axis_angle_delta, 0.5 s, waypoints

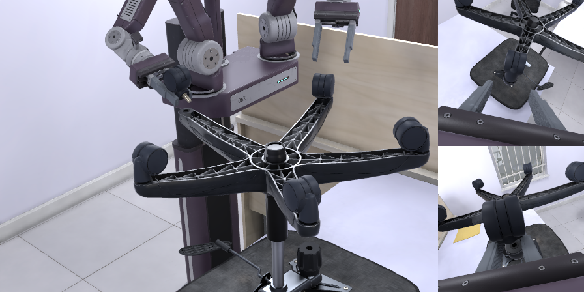R 279 -475 552, 92 -7 -38, -9 -99 -5, 31. L 495 -139 602, 25 -59 -77, -92 -40 0, 70. Camera 1377 -1449 1123, -64 63 -44, 73 68 -6

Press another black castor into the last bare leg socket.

right position: 0.0 0.1 -0.6; rotation: 0.45 0.89 -0.11 0.1; gripper: 0.0
left position: 0.0 0.0 0.0
